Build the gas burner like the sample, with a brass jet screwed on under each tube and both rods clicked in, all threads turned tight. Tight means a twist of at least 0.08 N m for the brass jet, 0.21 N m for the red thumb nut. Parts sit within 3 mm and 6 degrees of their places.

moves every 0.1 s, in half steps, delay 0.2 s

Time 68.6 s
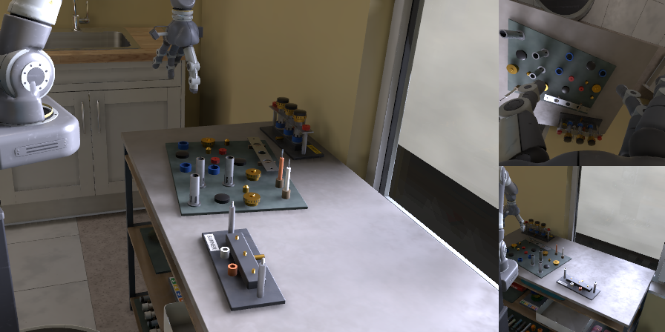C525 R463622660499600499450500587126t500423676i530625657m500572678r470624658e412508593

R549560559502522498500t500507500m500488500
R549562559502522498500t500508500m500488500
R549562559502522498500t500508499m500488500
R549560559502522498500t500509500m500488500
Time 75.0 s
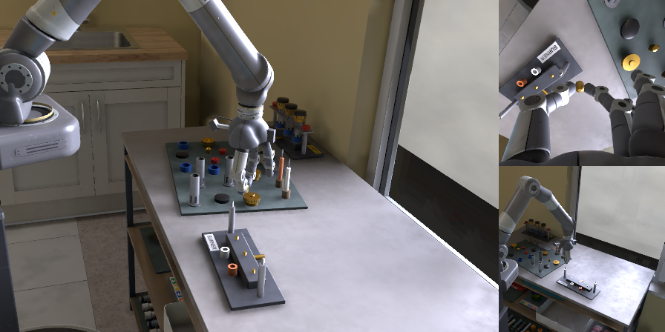C525 R512655553500600500538500592013t500477675i530595677m500513678r470595676e443516562

R512500390500508500500
R512500392498508500500
R512500392498508500500
R512506392500508500500
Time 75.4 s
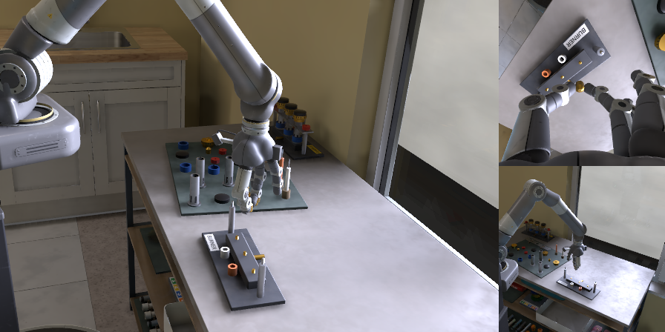C525 R515655529500600500544500590013t500477675i530595677m500513678r470595676e446519551

R511518396500508498500
R510544414498506498500
R506564438498504500500
R503564470
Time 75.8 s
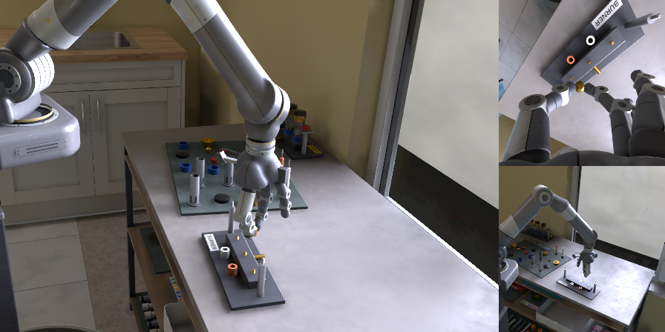C525 R517660507500600500549500587013t500477675i530595677m500513678r470595676e451525540

R501550492e523530494
R500526502e514514502
Re504502503
hold
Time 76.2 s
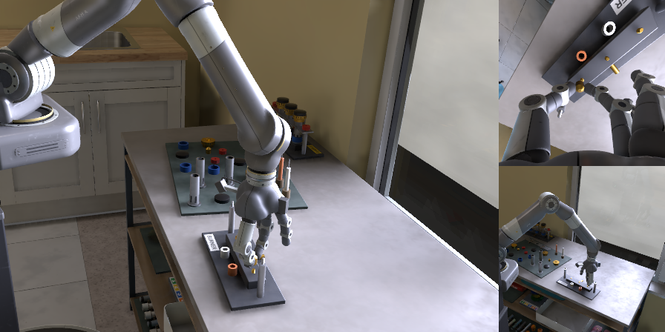C525 R518671503500600500550500587013t500477675i530595677m500513678r470595676e457532537

hold
hold
R502502502
R504506503
R502508502
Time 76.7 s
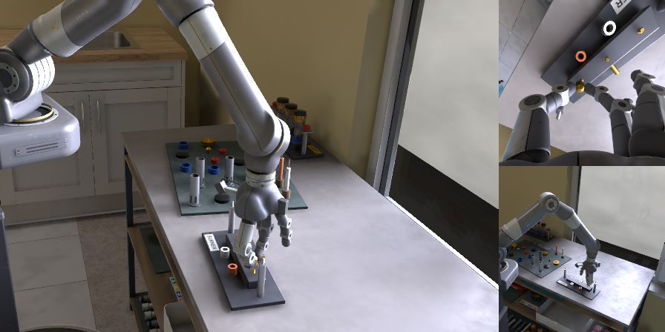C525 R518671503500600500550500587013t500477675i530595677m500513678r470595676e457532537

R500510500
R500512500
R500510500
R500510500
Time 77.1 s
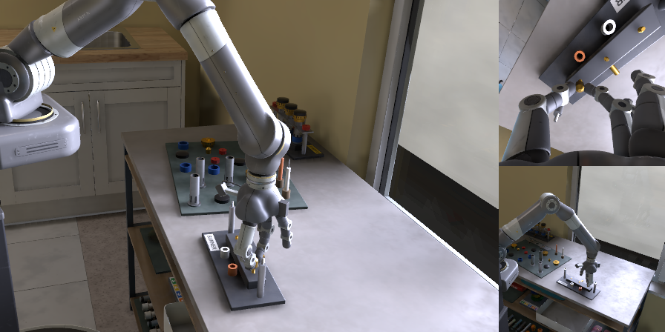C525 R518673503500600500550500587013t500477675i530595677m500513678r470595676e458533537

R500510500
R500510500
R500510500
hold
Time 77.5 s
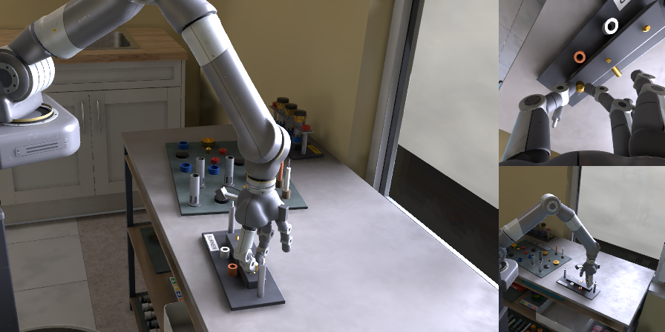C525 R518675503500600500550500587013t500477675i530595677m500513678r470595676e459535536

R500498500
R500500500
hold
hold
hold
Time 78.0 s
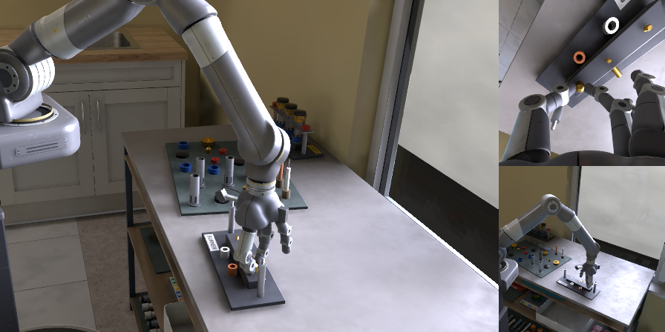C525 R518676504500600500550500587013t500477675i530595677m500513678r470595676e459535536

hold
R500500498500548500500t500509497m500485494
R500500498500594500500t500511496m500483492
R500500498500608500500t500512496m500482492
R501500496500600500500
R500500498500562500500
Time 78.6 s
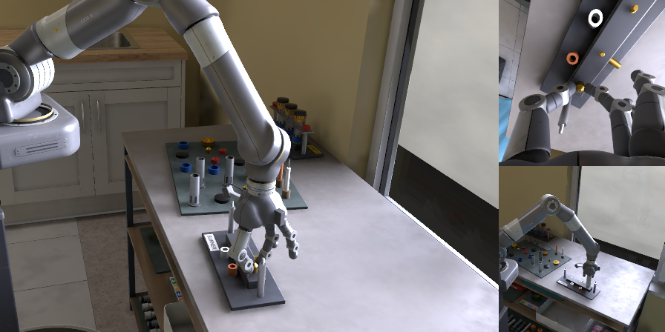C525 R519676503500600500583500556013t500477675i530595677m500513678r470595676e461536542

R500500500500522500500
hold
hold
R496500499t500509497m500486494
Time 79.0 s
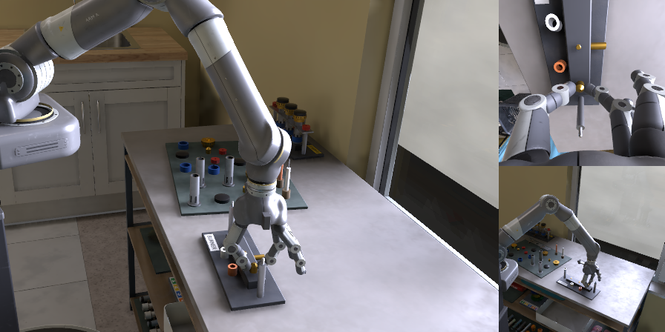C525 R519676503500600500598500520012t500477675i530595677m500513678r470595676e462538545

R492498501t500503499m500495498
R489500518t500499500m500501500
R484500534t500497500m500501500
R476500522t500496500m500501499
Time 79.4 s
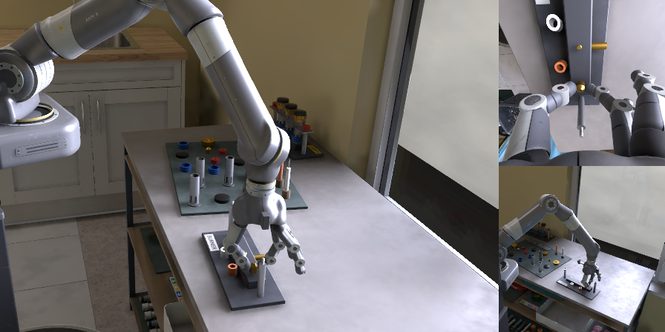C525 R518676504500600500598500521014t500478675i530595677m500515678r470595676e461537546

R472498495t500498500i500505497m500504500r500506498
R484500477t500501500i500517491m500506500r500515492
R500500474i500519489r500517491
R504500466i500516490m500503500r500516490
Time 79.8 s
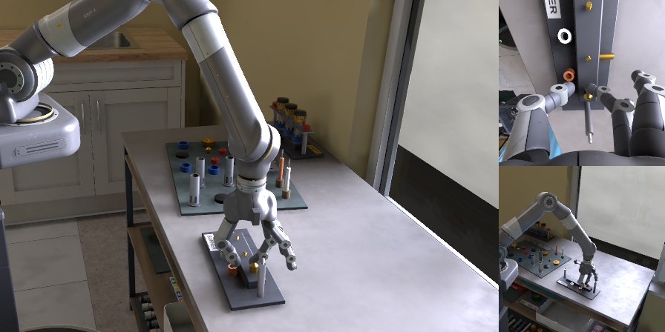C525 R513676506500600500598500521021t500475675i530600674m500519678r470600674e460534546

R499500455m500502500
R493500454
R493502470t500500501m500490498
R512500490m500486497
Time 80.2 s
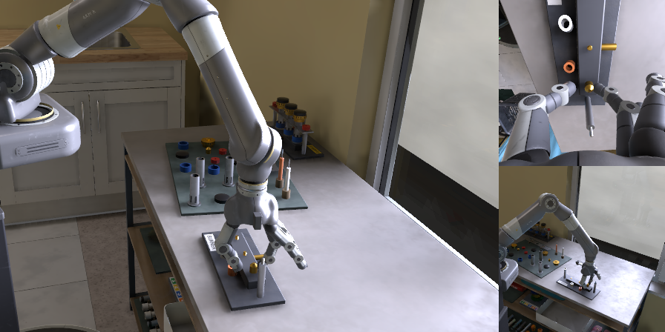C525 R514676499501600500598499521032t500477675i530616664m500532680r470615664e460535542

R536500502m500487497
R546500505m500490498e520526513
R539500508i500504497m500499500r500504497
R519500519i500506495m500503501r500506495
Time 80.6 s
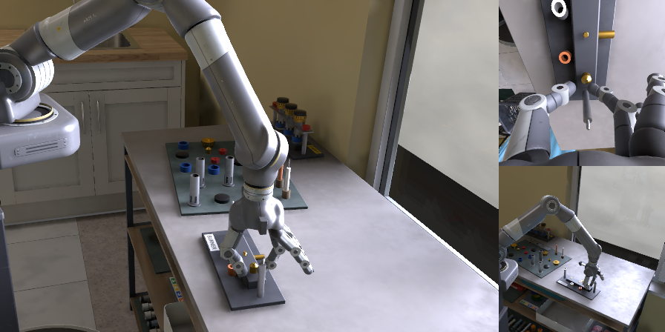C525 R520676498500600500598500521018t500477676i530616664m500518677r470616664e463539543

R502500527i500507495r500507495
R500500536m500503501
R507502544
R513502545t500506498
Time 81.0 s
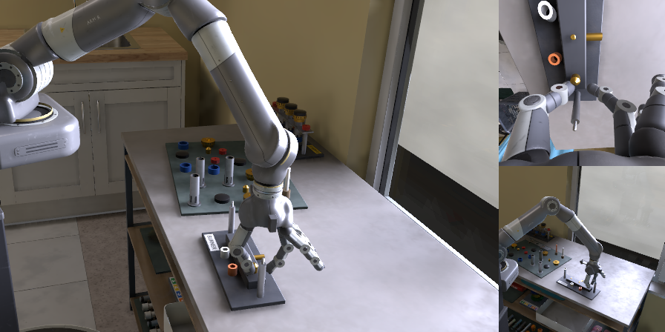C525 R521676501500600499598500521026t500471677i530623659m500520678r470623658e463539545

R511502534t500511497
R489502516t500514496
R464498500t500513497
R453496488
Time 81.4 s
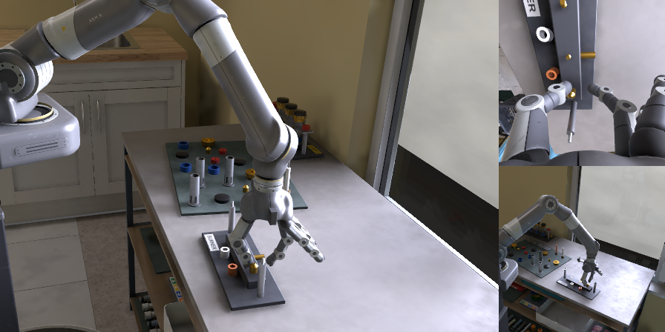C525 R521676508500600500598500521024t500474676i530623658m500521678r470624658e463538549

R458500483t500500501i500501499r500500499
R481502479t500497501r500501499
R498500475t500496501
R501500468
